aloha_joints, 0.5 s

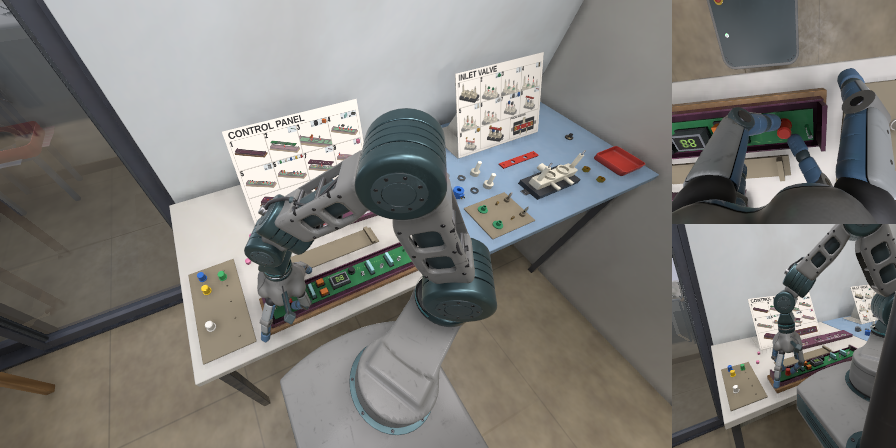R joints 60 -116 22 122 0 36 16, 327 130 62, 0 0 -100, 76 65 0, 21, tips 0 -19 157, 97 0 156, 0 21 157, -98 0 156. Torso joints 594. Base. Head -23 52. Camera 9 134 758, 56 -24 -79, -39 -92 0
[1.052, -2.030, 0.391, 2.122, -0.001, 0.631, 0.276, 0.13, 0.000, -0.019, 0.157, 0.097, 0.000, 0.156, 0.000, 0.021, 0.157, -0.098, 0.000, 0.156, 0.594, 0.000, 0.000, 0.000, -0.397, 0.915]

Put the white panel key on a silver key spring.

[0.981, -2.002, 0.365, 2.035, -0.001, 0.745, 0.328, 0.15, 0.000, -0.021, 0.157, 0.120, 0.000, 0.141, 0.000, 0.022, 0.157, -0.121, 0.000, 0.141, 0.594, 0.000, 0.000, 0.000, -0.395, 0.915]
